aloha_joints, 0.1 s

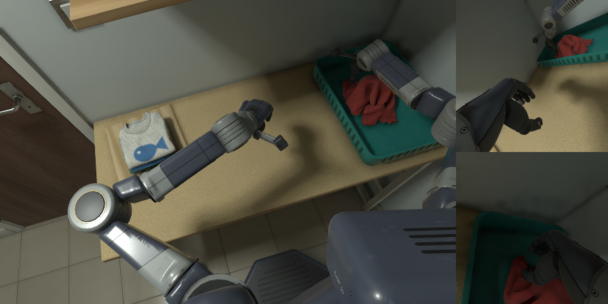R joints 37 83 -97 39 62 -52 49, 707 -430 857, 1 -1 -100, 82 -57 1, 41, tips 15 19 124, 21 75 126, 4 75 126, -13 76 122, -28 77 109. L joints 33 95 -86 103 68 -53 38, 508 -5 1003, 14 -11 -98, -75 64 -17, 45, tips 15 -17 124, 21 -77 125, 4 -77 125, -12 -77 122, -27 -79 109. Torso joints 531. Base. Camera 100 146 1687, 46 -5 -88, -26 -96 -9
[0.584, 1.650, -1.493, 1.804, 1.190, -0.934, 0.667, 0.47, 0.015, -0.017, 0.124, 0.021, -0.077, 0.125, 0.004, -0.077, 0.125, -0.012, -0.077, 0.122, -0.027, -0.079, 0.109, 0.649, 1.446, -1.691, 0.684, 1.088, -0.906, 0.863, 0.43, 0.015, 0.019, 0.124, 0.021, 0.075, 0.126, 0.004, 0.075, 0.126, -0.013, 0.076, 0.122, -0.028, 0.077, 0.109, 0.531, 0.000, 0.000, 0.000]

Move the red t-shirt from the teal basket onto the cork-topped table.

[0.584, 1.650, -1.493, 1.804, 1.190, -0.933, 0.667, 0.47, 0.015, -0.017, 0.124, 0.021, -0.077, 0.125, 0.004, -0.077, 0.125, -0.012, -0.077, 0.122, -0.027, -0.079, 0.109, 0.604, 1.447, -1.705, 0.647, 1.037, -0.961, 1.008, 0.42, 0.015, 0.020, 0.124, 0.021, 0.075, 0.126, 0.004, 0.075, 0.126, -0.013, 0.075, 0.122, -0.028, 0.077, 0.109, 0.531, 0.000, 0.000, 0.000]
